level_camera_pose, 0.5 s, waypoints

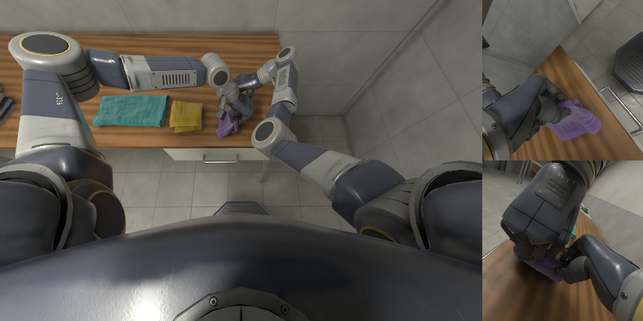R -16 561 468, -30 95 -7, -95 -30 0, 2, tips 17 34 124, 21 53 127, 2 48 126, -13 47 122, -27 49 109. L -16 561 379, -27 96 8, -96 -27 0, 4, tips 15 -31 125, 22 -50 126, 2 -50 126, -13 -48 122, -28 -49 109. Base. Head 0 69. Camera 1448, 0 93 36, 100 0 0
R496640367470595493405470500002t500500500i500500500m500500500r500500500l500500500 L496640345473596508404473500004t500500500i500500500m500500500r500500500l500500500 B500500500 E500500

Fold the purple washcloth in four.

R506647367469595493405469499000t503532485i498476489m503491495r500501500 L506647345473596508404473500000t504463484i497520490m503511494r500501499 B499500500 E502495
